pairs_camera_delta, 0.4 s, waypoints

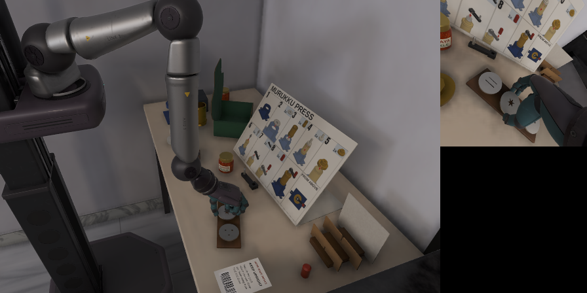R 22 197 917, 0 81 59, 99 -10 14, 51, tips 15 13 124, 24 79 125, 6 78 125, -10 40 60, -21 40 54. Base. Camera 731, 1 -81 -59

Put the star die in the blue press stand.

position x=-1 y=-30 z=-17 rotation rx=+0.0 ry=-0.4 rz=-0.3 grip=-15 thumb thumb_x=+0 thumb_y=+15 thumb_z=-2 index index_x=-1 index_y=-8 index_z=-1 middle middle_x=+0 middle_y=-8 middle_z=-2 ring ring_x=+0 ring_y=+1 ring_z=-2 little little_x=+0 little_y=+1 little_z=-3 | base forward=+0 left=+0 turn_left=+0.0
